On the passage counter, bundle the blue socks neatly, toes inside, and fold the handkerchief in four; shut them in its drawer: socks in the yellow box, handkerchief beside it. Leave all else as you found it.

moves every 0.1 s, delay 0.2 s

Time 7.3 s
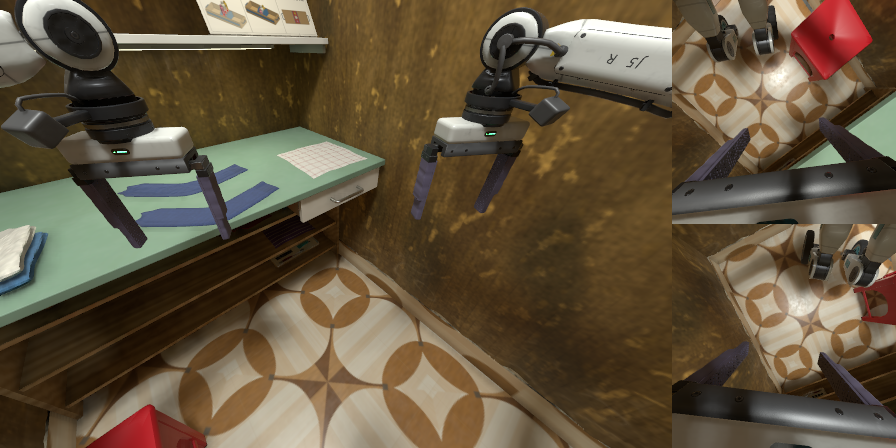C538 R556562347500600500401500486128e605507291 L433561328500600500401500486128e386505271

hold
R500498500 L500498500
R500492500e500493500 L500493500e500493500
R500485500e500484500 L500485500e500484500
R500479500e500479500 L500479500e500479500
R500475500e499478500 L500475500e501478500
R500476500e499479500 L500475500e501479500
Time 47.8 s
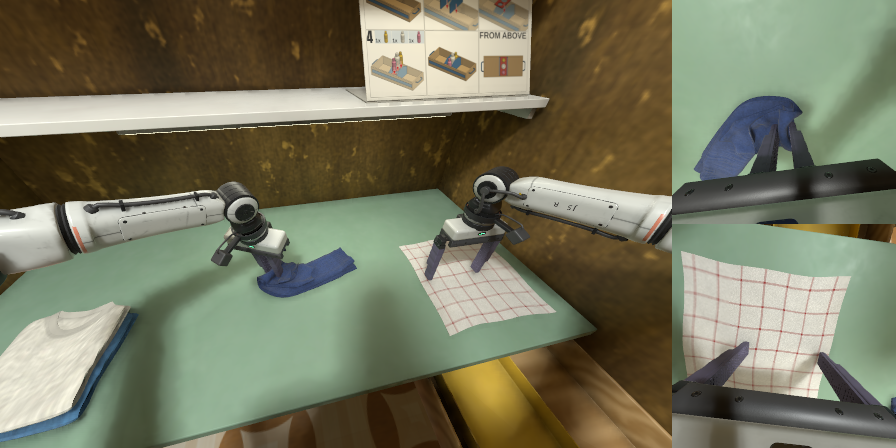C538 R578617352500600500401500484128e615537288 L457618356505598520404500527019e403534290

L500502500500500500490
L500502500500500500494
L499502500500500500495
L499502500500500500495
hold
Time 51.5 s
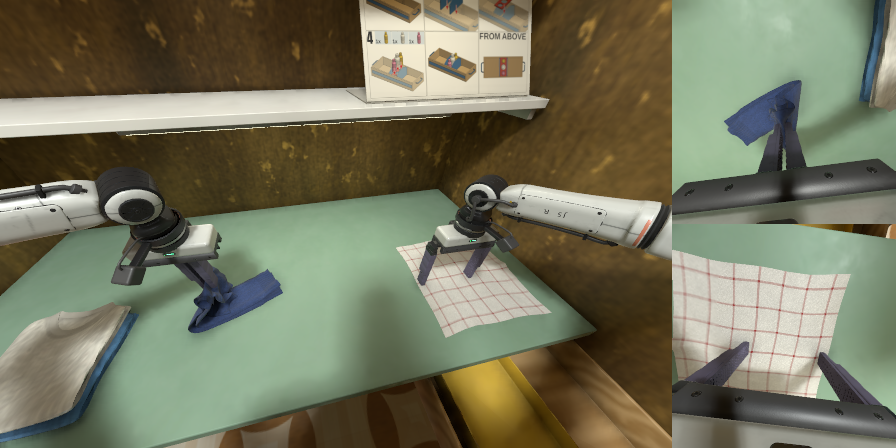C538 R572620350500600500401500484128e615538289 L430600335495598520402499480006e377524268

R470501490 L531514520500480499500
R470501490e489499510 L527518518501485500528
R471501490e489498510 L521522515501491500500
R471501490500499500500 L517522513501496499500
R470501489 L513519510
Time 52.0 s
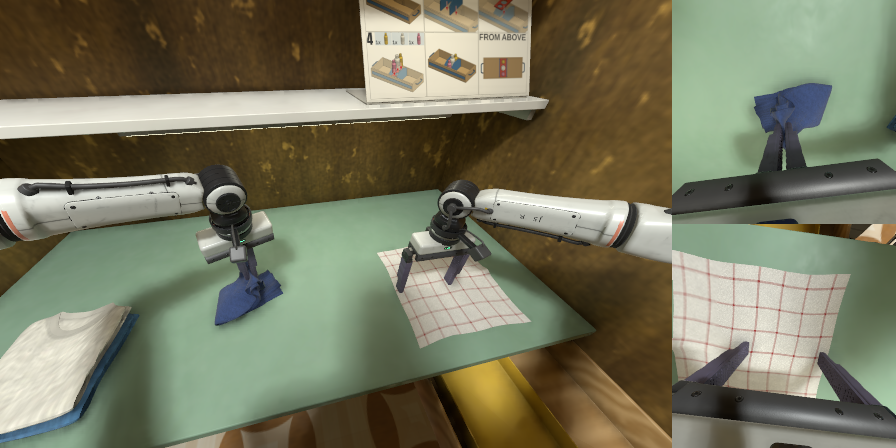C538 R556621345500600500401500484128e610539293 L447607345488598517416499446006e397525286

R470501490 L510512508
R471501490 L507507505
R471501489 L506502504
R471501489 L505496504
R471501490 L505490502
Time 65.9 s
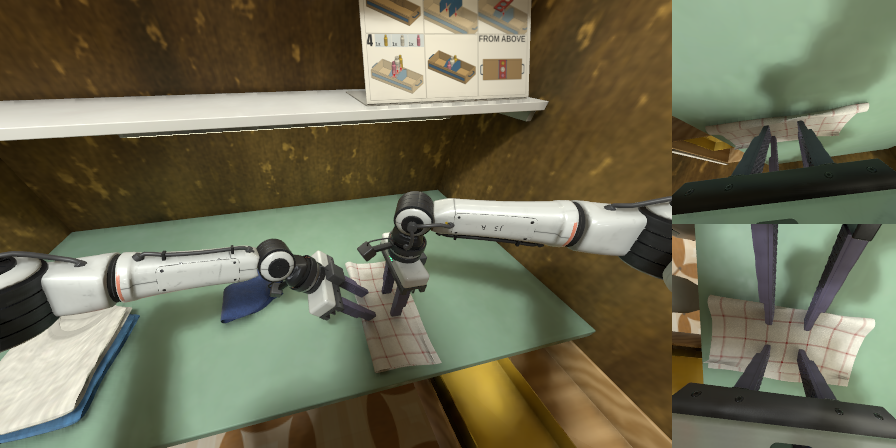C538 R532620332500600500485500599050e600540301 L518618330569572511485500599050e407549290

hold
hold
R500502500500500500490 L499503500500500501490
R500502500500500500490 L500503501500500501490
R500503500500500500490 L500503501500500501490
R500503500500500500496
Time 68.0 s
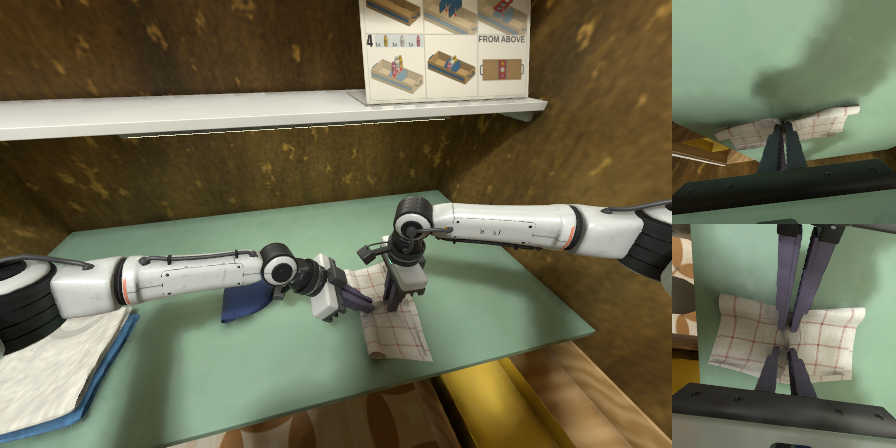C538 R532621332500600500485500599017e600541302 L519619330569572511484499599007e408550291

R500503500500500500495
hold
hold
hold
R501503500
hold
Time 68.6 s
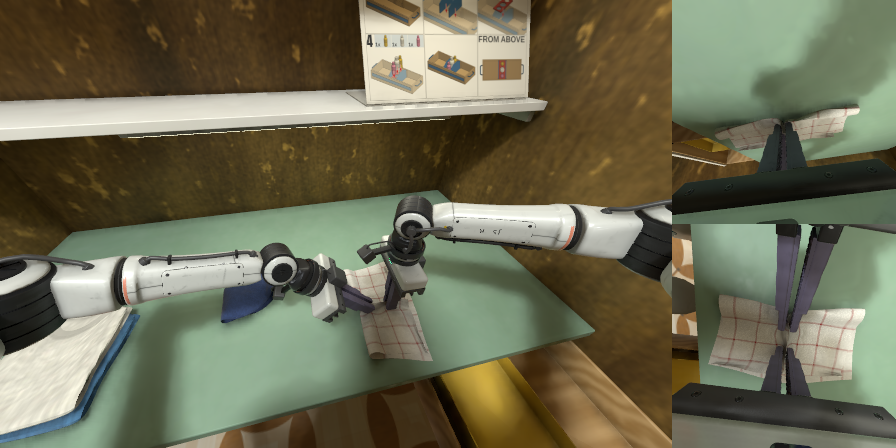C538 R532621332499600500485500599002e600541302 L519619330569572512484499599007e408550291

hold
R501497500 L499498500
R501491500 L499492500
R500485500 L499486500
R499482500 L500482500500500500495
R499483500 L500483500
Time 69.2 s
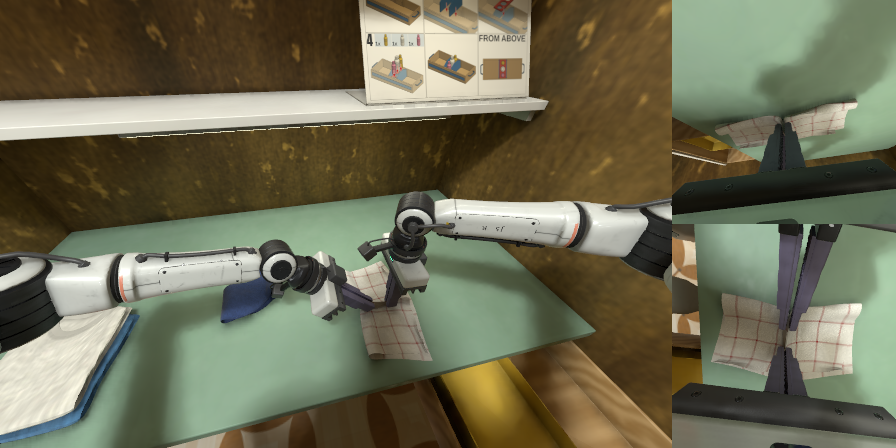C538 R532619332499600500485500599002e600540301 L519617330569572511484500599005e407549290

R500487500 L499487500e498488501
R500493500 L500493499e500493501
hold
L500500500
hold
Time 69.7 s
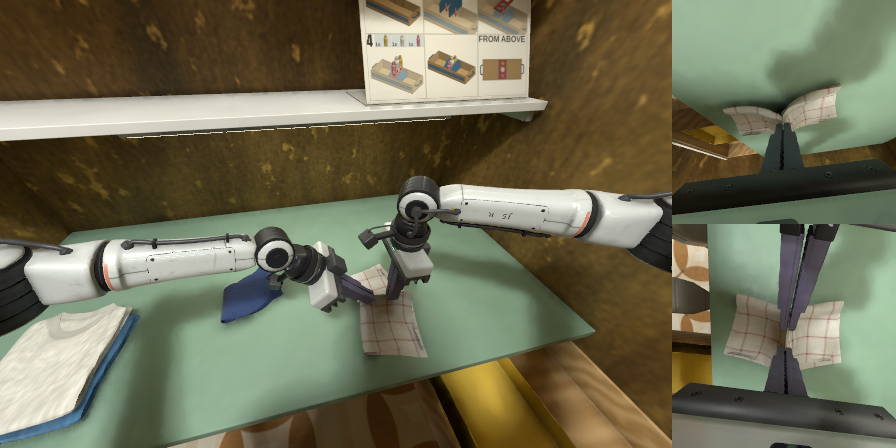C538 R532612332499600500485500599002e600537301 L519610330569572511484499599002e406544291

hold
hold
R500492500 L500492500
R500484500 L499484500
R500481500 L498481500
R500483500500500499500 L499482500
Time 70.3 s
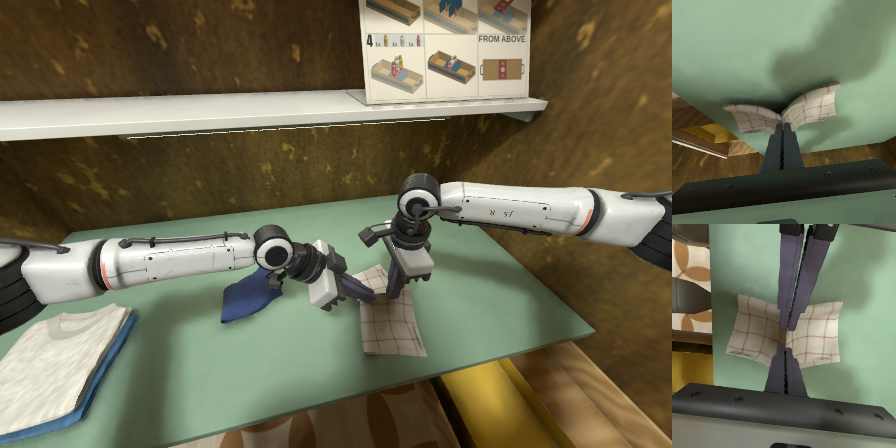C538 R532610332499600500485500599002e600537301 L518608330569572511484499599002e406544291

R500489500 L499489500
hold
hold
hold
hold
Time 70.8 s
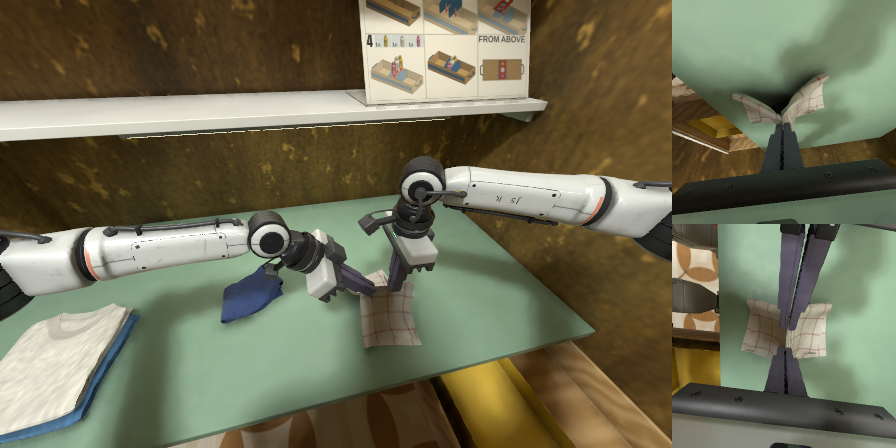C538 R532604332500600500485500599002e600534301 L518602330569572511484500599002e405541291

hold
R501501500500501500516
R501503501
R501505501
R500507500
R499508499
R499507500
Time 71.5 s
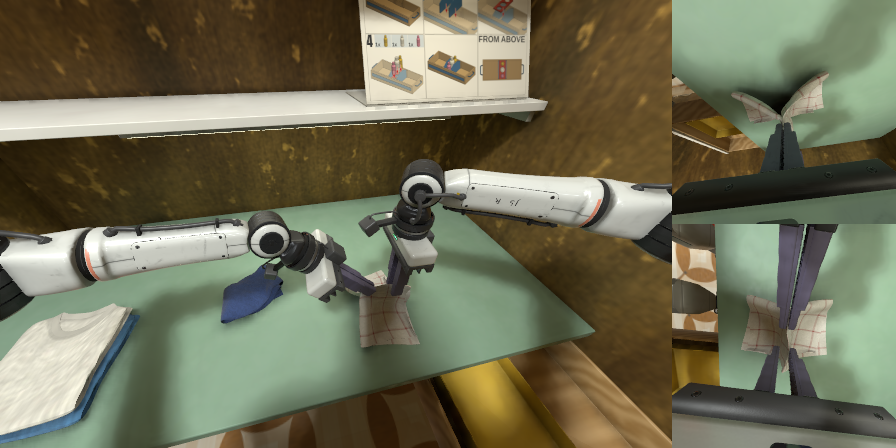C538 R532605332500600500486500599018e600535301 L518602330569572511484500599002e405541291

hold
R500501500500500501500
hold
hold
hold
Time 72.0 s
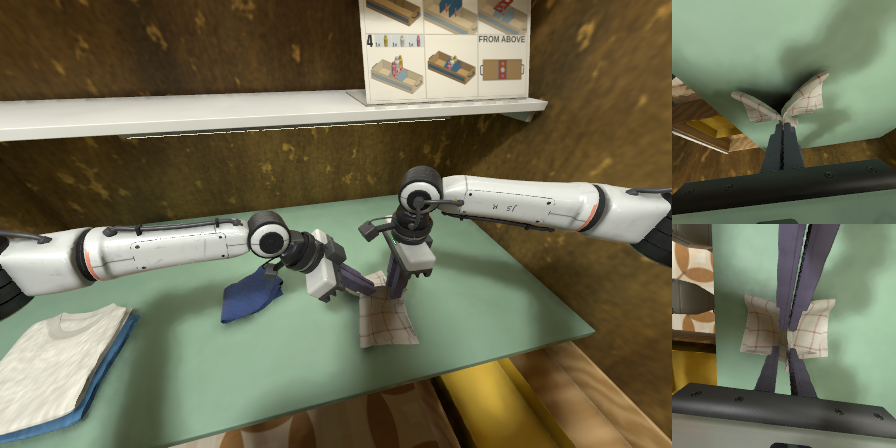C538 R532608332499600500486500599018e600536301 L518602330569572511484499599002e405541291

hold
R500500501500499500515
R499500502500499500516 L500499500500501499500
R499500502 L500495500501501493500
R499500502 L500490501502500486500
L500487500503500480500
R499500501 L499486500503500479500
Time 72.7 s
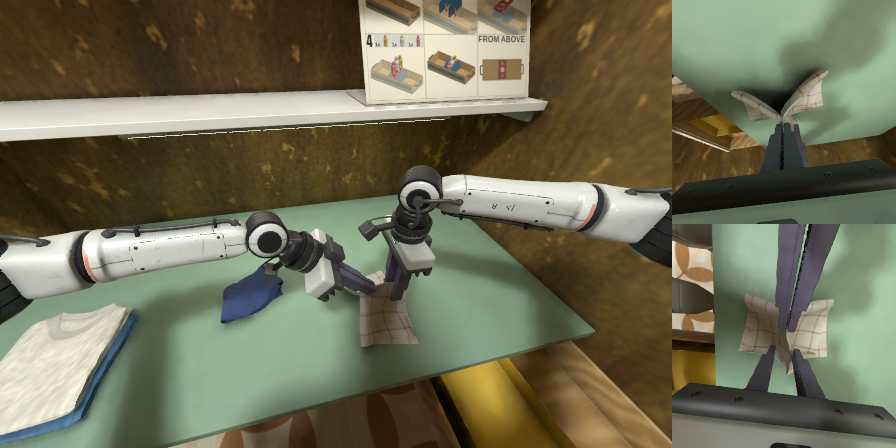C538 R532608333499600500485500599034e600536301 L518601330572569511485500599002e403543290

R500500501 L498491501502500486500e488524485
Le496507495
L501500500
hold
hold
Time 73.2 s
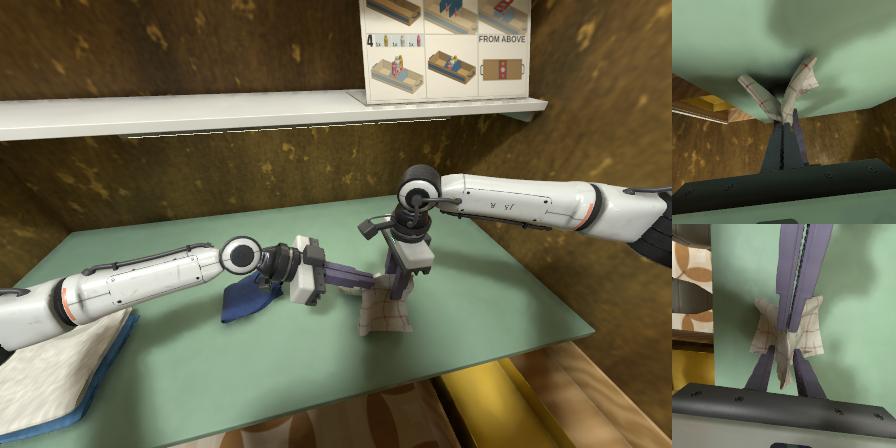C538 R531608333499600500485500599034e600536302 L518595330587547513485500599002e395556282

hold
R500496500
R499493500501500500494
R499491501
R499492501
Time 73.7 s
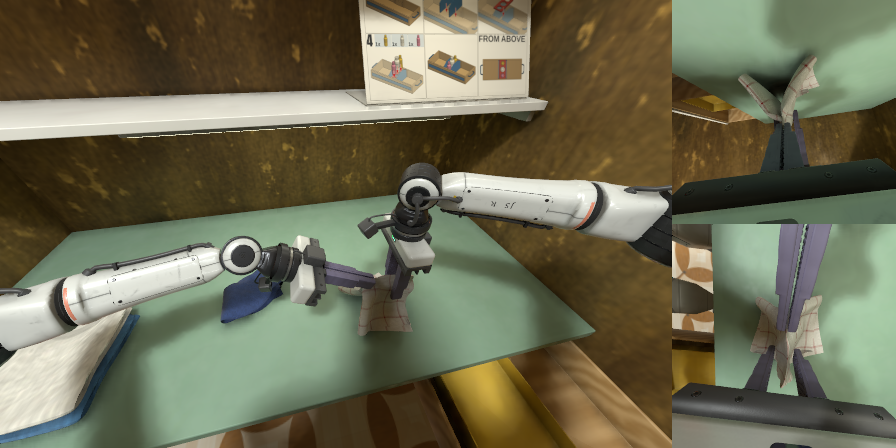C538 R531606333499600500485500599034e600536302 L518596330587547513485500599002e395556282

R499495500
hold
hold
R500500500500500499486
hold
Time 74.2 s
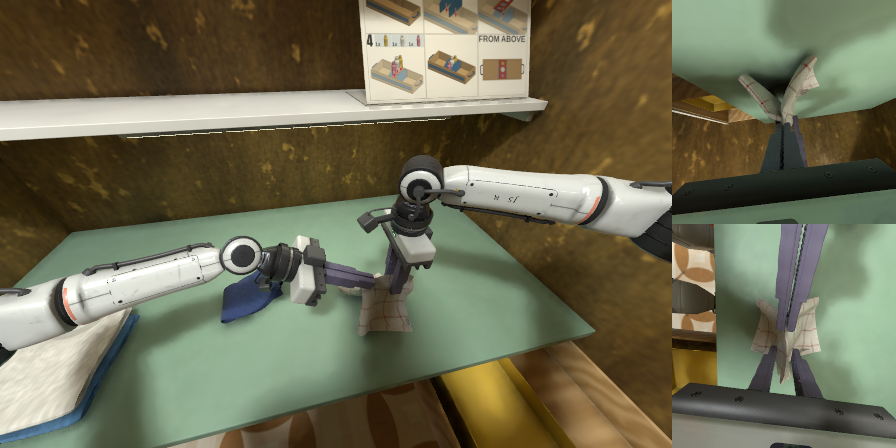C538 R531604334499600501485499599028e600534302 L518596330587547513485500599002e395556282

R500499500
hold
R500500500500500501493
R500500500500500501493e501497499
R500500500499500500495
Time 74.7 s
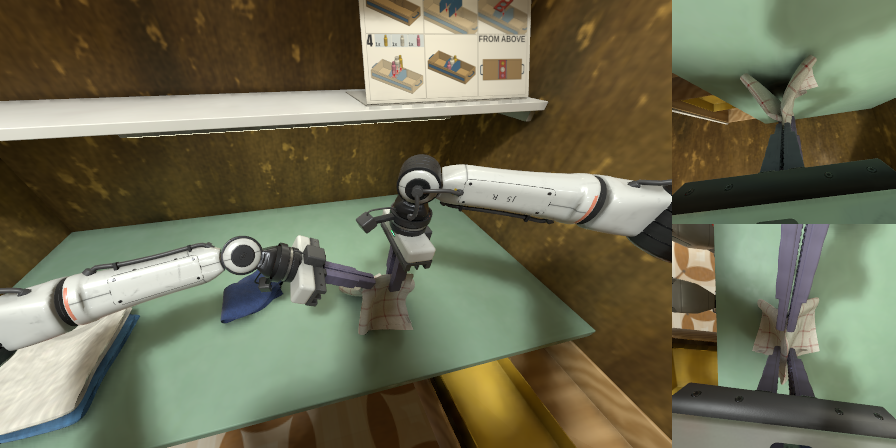C538 R531603333500600501485499599006e599534302 L518596330587547513485500599002e395556282

hold
hold
hold
hold
hold
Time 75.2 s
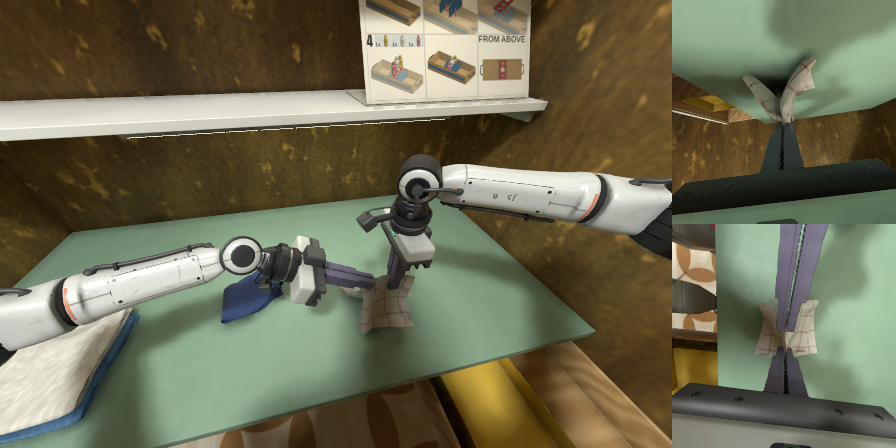C538 R531604333500600500485500599003e599533302 L518596330587547513485500599002e395556282

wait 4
R501496500 L500496500500499501500
R501491500 L499490500500499502500
R500484500 L498481499500500504500
R500479500 L498475499499501506523
R501476500 L497473499499500506500
R501476500 L497475499499500506528
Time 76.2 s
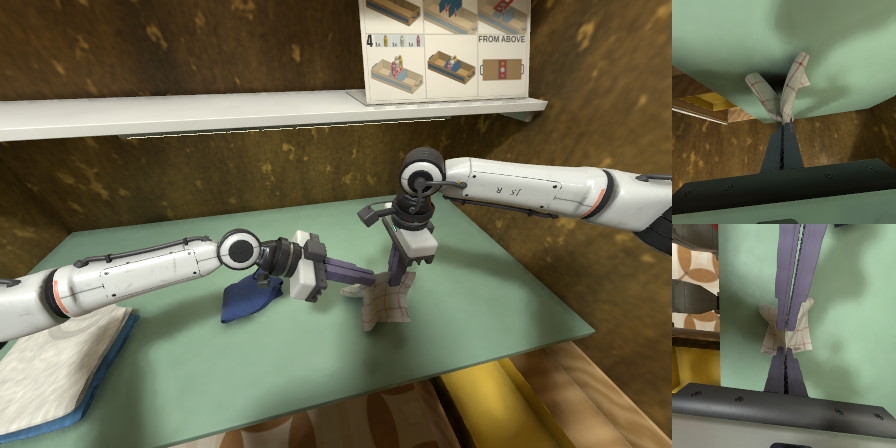C538 R531600333499600500485500599003e599532302 L518591330586550514484500599002e395551283

R502481500 L496481499499500504500
R501487501 L496487499499500502525
R500492500 L496493499
R501496500 L494497499500500501537
R501498500 L487499498500500504500e495489497
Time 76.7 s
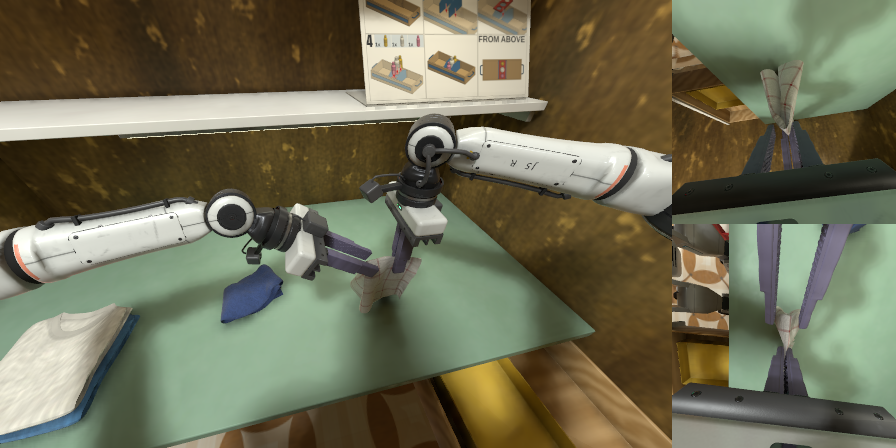C538 R531588333500600500485500599003e599528302 L516580330581557513484500599033e395540285

L478500497499500508518
R500499500 L468503497496496511500
R500499500 L462506499494490512500
L463509503492482510500
L467512507491476508503e490477489
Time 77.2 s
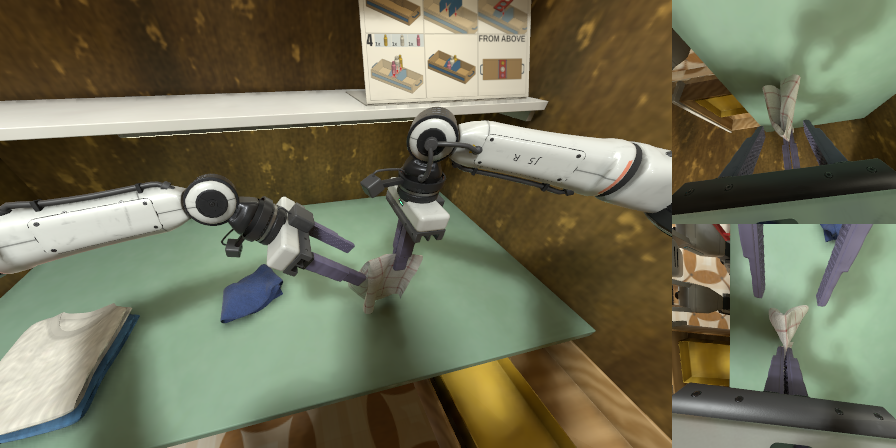C538 R531587333500600500485500599003e599527302 L506579329574566514481500598072e391533282

L470514510491473506500e493478491
L471514511490471504500
L470514510490470503500
L470514509490470504504
L470513510490470504500
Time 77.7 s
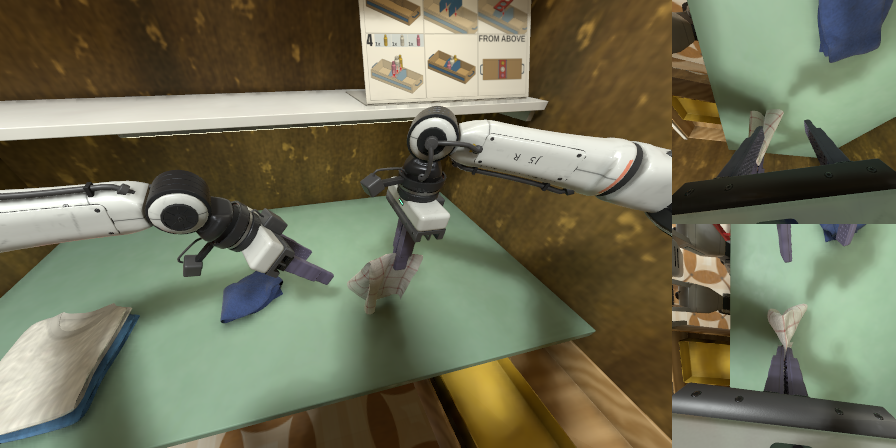C538 R531587334500600500485500599003e599527302 L488586333554579530440510579075e386523277

L470514509490470504500e506490503
L470513508491470504500
L470513508491470504503
L469514507490470504500
L469514506490470504500
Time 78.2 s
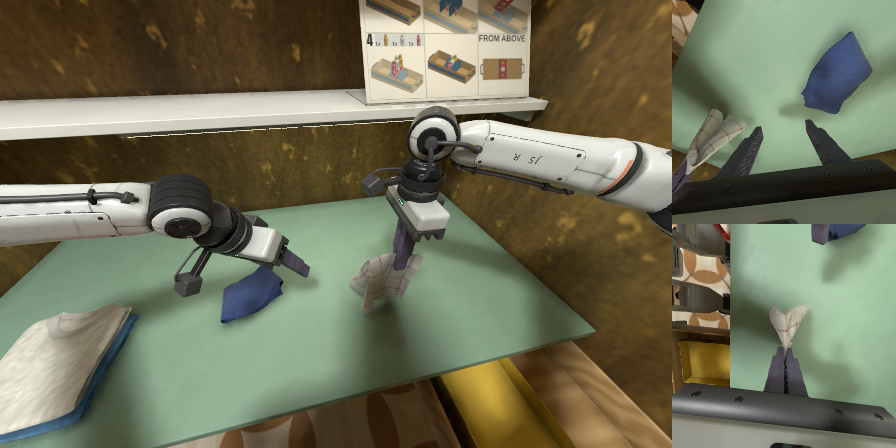C538 R531587333500600500485500599003e599527302 L471593338527588539406515531079e388518278

L470513506491471504500e512497509
L471513506491471504500e512498509
L472513505491472503500e512501509
L474512504491474503503
L480508503494480503500
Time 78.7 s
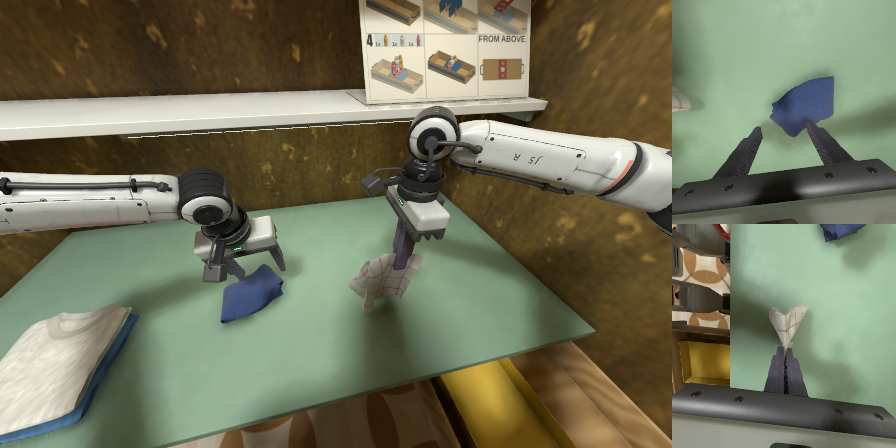C538 R531587334500600500485500599003e599527302 L454600342500596529404508473082e394517282

L489505501496487502500
L495503500
hold
hold
hold
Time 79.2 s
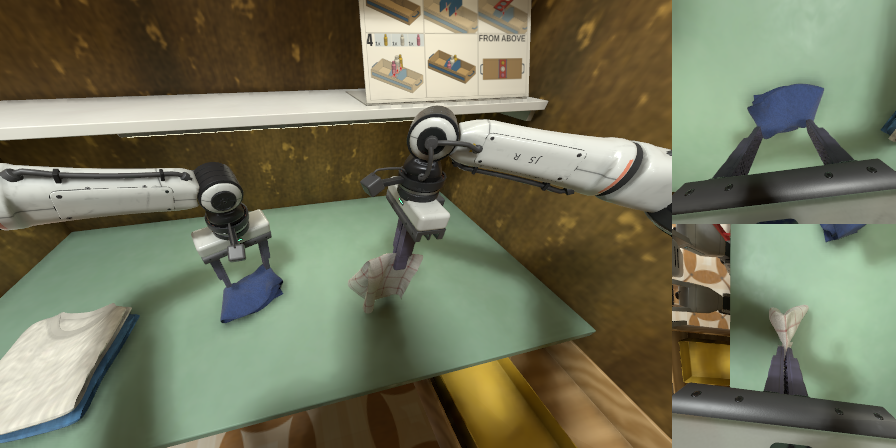C538 R531587333500600500485500599003e599527302 L445604344488598517417500444082e398519285

hold
hold
L499505500500499500500
L497512499500497500500
L497519498
L498523498500498500500
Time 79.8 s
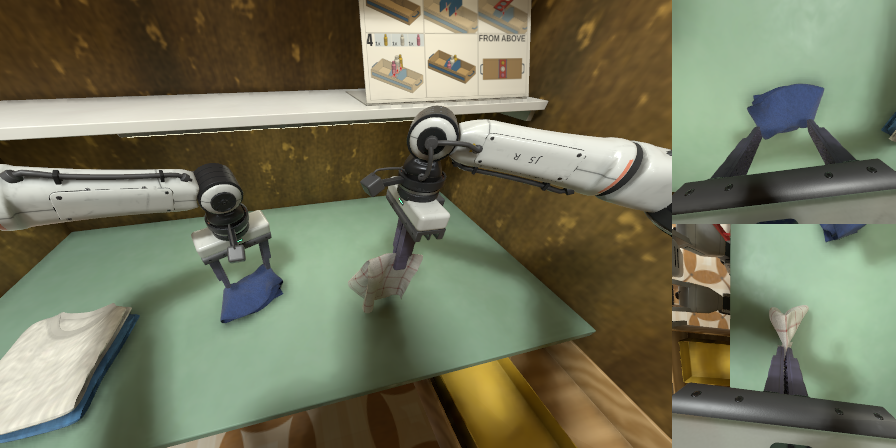C538 R531587334500600500485500599003e599527302 L445605344488598517417500443085e398519285

L499522498
L500518500e503506503
L500512500500500500497
L500507500500500500490
L499504499
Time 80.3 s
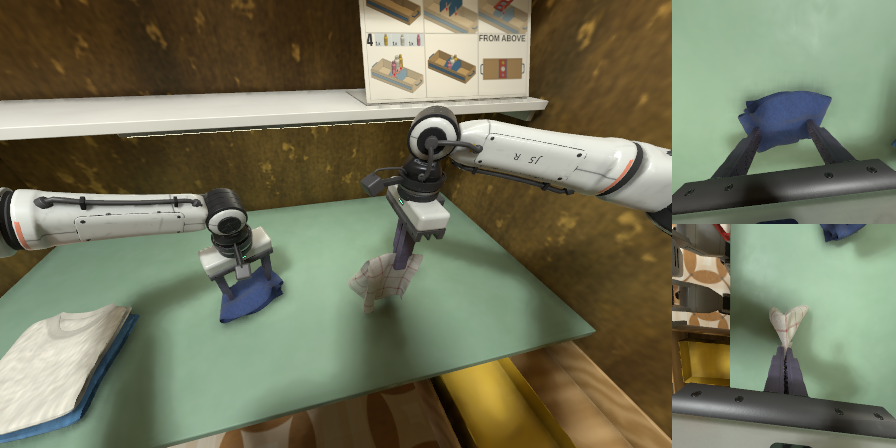C538 R531587333500600500485500599003e599527302 L444616343488598517419500441085e398524287

L498503498
L497502498500500500490
L496502498500500500490
L496502498500500500490
L497502497500500500490
